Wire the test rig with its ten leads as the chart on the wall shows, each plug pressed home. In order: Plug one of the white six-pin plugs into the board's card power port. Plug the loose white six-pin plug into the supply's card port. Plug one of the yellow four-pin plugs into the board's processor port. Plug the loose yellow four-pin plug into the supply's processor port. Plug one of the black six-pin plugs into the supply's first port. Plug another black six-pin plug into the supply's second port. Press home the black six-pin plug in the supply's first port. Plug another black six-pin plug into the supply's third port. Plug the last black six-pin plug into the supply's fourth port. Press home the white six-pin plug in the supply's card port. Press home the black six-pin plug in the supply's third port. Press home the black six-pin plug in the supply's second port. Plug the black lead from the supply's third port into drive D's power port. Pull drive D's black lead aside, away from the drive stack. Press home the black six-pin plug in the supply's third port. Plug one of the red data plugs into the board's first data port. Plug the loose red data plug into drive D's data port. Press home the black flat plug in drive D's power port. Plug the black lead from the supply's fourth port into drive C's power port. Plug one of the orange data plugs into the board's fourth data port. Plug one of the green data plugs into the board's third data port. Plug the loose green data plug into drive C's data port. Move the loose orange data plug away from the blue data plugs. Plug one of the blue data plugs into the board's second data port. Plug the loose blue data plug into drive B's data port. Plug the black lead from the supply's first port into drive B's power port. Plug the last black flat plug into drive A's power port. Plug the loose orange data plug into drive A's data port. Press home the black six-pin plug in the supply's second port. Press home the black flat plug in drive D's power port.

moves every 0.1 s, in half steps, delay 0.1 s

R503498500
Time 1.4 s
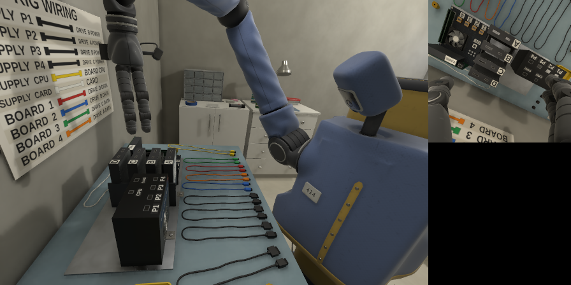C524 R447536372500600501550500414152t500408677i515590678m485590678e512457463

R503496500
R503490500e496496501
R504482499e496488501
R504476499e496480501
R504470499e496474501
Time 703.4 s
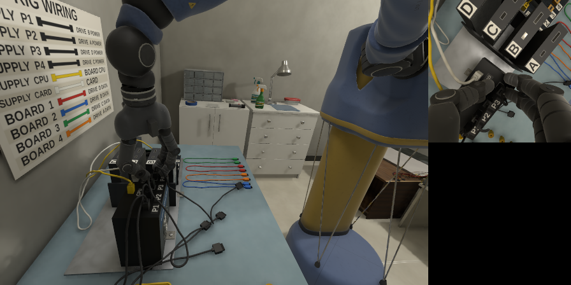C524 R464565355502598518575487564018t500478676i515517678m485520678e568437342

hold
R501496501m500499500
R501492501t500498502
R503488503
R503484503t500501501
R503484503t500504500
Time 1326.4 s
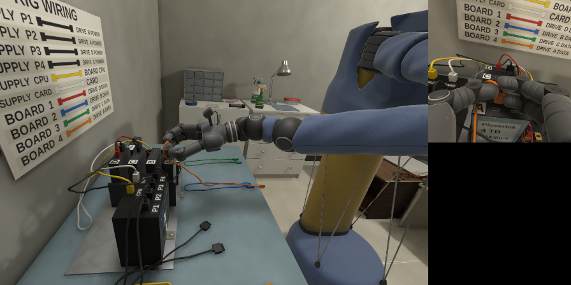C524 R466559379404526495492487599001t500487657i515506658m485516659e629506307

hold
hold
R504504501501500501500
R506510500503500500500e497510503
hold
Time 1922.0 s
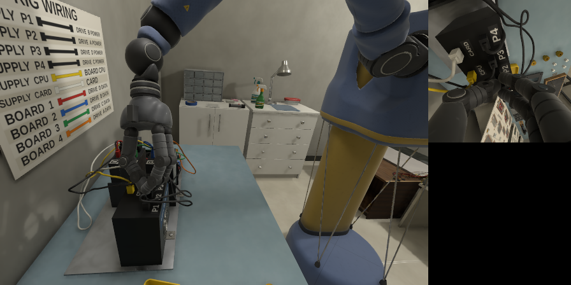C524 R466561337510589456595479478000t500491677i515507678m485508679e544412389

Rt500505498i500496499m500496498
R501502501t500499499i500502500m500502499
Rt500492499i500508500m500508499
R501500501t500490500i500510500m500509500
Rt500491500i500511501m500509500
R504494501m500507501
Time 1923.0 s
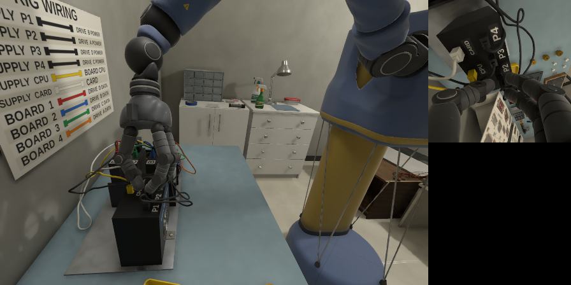C524 R466560337509589456595479478016t500480676i515519678m485519678e545411390

R499460504510500502500
R499454499517500503500e519490479
R497452494525500503500
R493454493531500503500
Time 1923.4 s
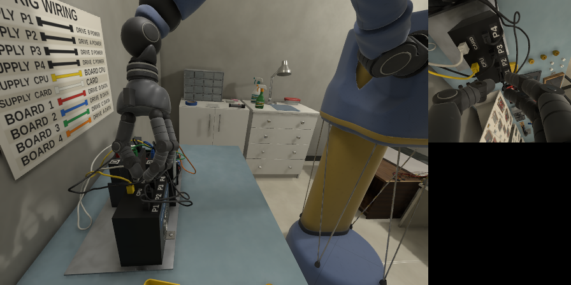C524 R466552338509592462595481476015t500481676i515518678m485518678e550406387

R492456491533500502500
R492460494530500502500
R497472497518500502500
R501488501507500502500
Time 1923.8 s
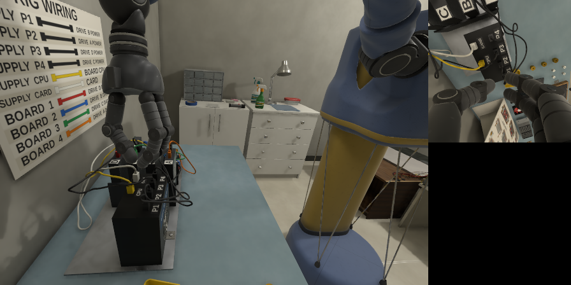C524 R463544336507598483596489473014t500481676i515518678m485518678e558404377

R501496504
hold
hold
hold
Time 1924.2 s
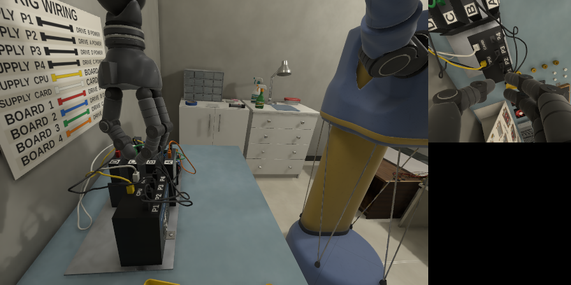C524 R463543336506599486596490473014t500481676i515518678m485518678e559404375

R483496531501484501500
R464496560504468501500
R454498576503462500500
R455498574501462501500
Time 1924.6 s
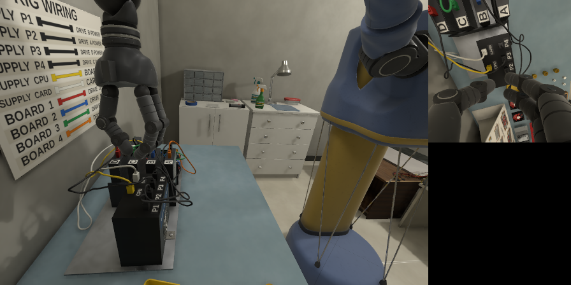C524 R459542342507599489598491484014t500481676i515518678m485518678e557407376

R457496573503462503500
R460494570503462503500
R457498570503462503500
R455504572503462503500
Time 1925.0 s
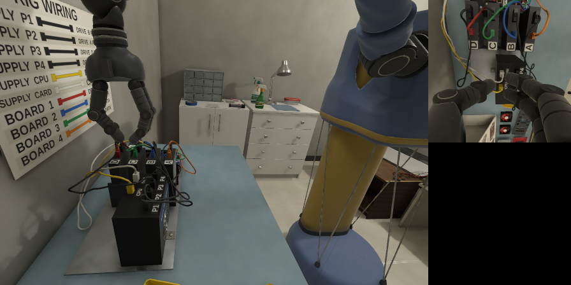C524 R449542357509599493599492512014t500481676i515518678m485518678e550413379

R454506570503464503500
R452508569501464504500
R451508567501462504500
R453510566501462504500
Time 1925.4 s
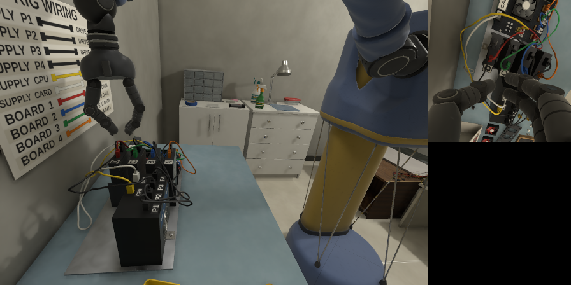C524 R439544372508600497592494539014t500481676i515518678m485518678e542421383

R455514563501464504500
R460518559501468504500
R471526542501478504500
R487534521500488503500
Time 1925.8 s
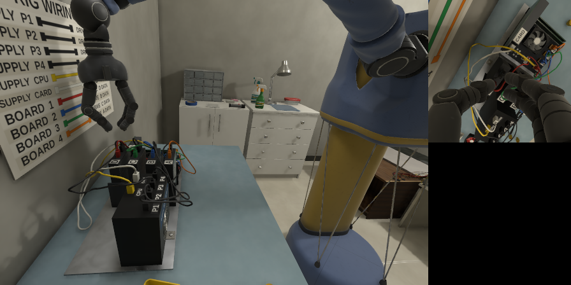C524 R428548386506600500578495562014t500481676i515518678m485518678e534430388

R497538506
R503534503
R503520503
hold
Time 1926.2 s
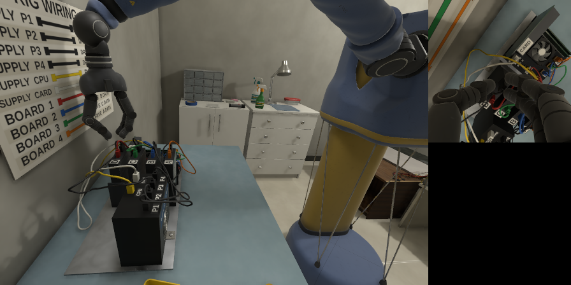C524 R426556388506600500575496567014t500481676i515518678m485518678e532436388

hold
hold
hold
hold
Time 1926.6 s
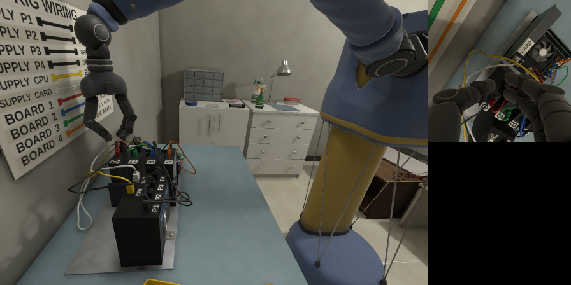C524 R426557388505600500575496566014t500481676i515518678m485518678e532437388

R504498501
hold
R504496501
hold
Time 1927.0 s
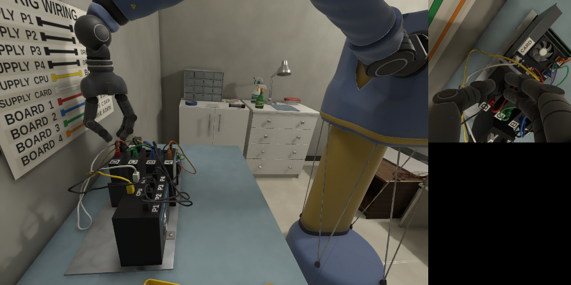C524 R426557388505600500575496566014t500481676i515518678m485518678e532437387

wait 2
R499502501
R497506500
R499508501
R501506501
